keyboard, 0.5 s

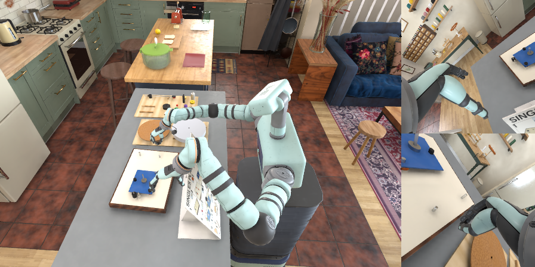R -238 994 1002, 0 100 1, -98 0 -19, 7, tips 13 28 104, 19 44 105, 6 51 106. L -106 698 495, 0 100 0, 99 0 15, 81, tips 13 10 103, 18 -89 104, 3 -90 105. Base. Camera 1089, 1 68 74, 100 -1 0

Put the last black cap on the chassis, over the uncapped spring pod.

R> s119 q20 x7 L> s1
